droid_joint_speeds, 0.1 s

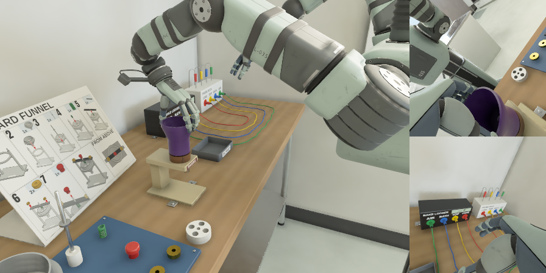R joints 161 12 13 122 25 6 49, 541 -209 1072, 35 36 -86, 72 -70 0, 72, tips 13 -3 105, 20 81 106, 5 82 105, -9 34 56. L joints 126 4 10 64 -27 -99 -142, 498 169 1015, 1 0 -100, 100 6 1, 79, tips 13 9 104, 18 -84 105, 3 -83 106, -10 -81 102. Torso joints 714. Base. Camera 23 684 1289, 55 -73 -40, -81 -59 -3

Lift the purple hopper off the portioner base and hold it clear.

[0.01, 0.00, 0.00, 0.01, 0.00, 0.00, 0.00, 0.11, 0.000, 0.000, 0.000, 0.000, 0.000, 0.000, 0.000, 0.000, 0.000, 0.000, 0.000, 0.000, 0.28, 0.77, 0.46, 0.70, 0.84, 0.99, 1.19, 0.20, 0.000, 0.000, 0.000, 0.000, 0.000, 0.000, 0.000, 0.000, 0.000, 0.000, 0.000, 0.000, 0.000, 0.000, 0.000, 0.00]
